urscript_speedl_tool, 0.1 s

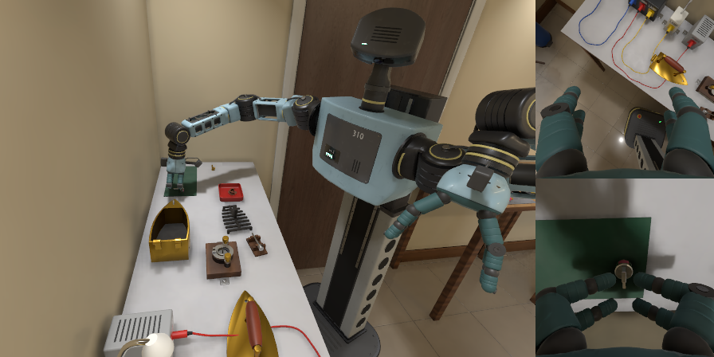R -301 565 938, -8 100 -2, 20 -1 -98, 18, tips 18 -17 109, 19 17 109, -19 17 109, -19 -17 109. L 278 265 317, -32 90 -30, -74 -3 68, 112, tips 19 66 131, 19 -66 131, -19 -66 131, -19 66 131. Base. Camera 583, 4 46 89, 100 -10 0

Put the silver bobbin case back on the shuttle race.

speedl(in_tool([0.003, -0.001, 0.008, 0.00, 0.00, 0.00]), a=5) # right
rq_move(235) # right
set_thumb([0.000, 0.025, 0.000]) # right
set_index([0.000, -0.025, -0.001]) # right
set_middle([0.000, -0.025, -0.001]) # right
set_ring([0.000, 0.026, -0.001]) # right
speedl(in_tool([0.000, 0.000, 0.000, 0.00, 0.00, 0.00]), a=5) # left
rq_move(0) # left
set_thumb([0.000, 0.000, 0.000]) # left
set_index([0.000, 0.000, 0.000]) # left
set_middle([0.000, 0.000, 0.000]) # left
set_ring([0.000, 0.000, 0.000]) # left
set_base([0.000, 0.000, 0.00])
